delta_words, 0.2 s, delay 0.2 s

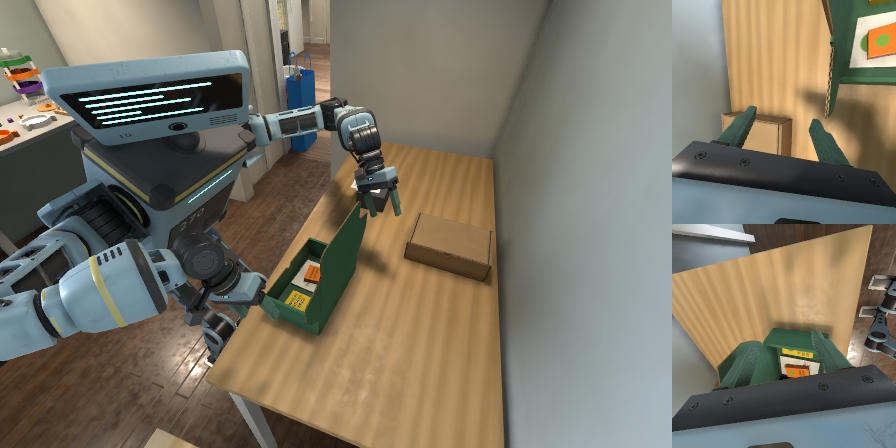R -167 601 375, 35 94 3, -91 33 26, 74. L 143 567 681, 30 85 -43, -70 50 51, 74. Base. Camera 780, 0 67 74, 100 -1 0

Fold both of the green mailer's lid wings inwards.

R right 86 up 32 near 60 ccw 1 tipright 9 L right 1 down 1 away 1 tipaway 0 B500500500
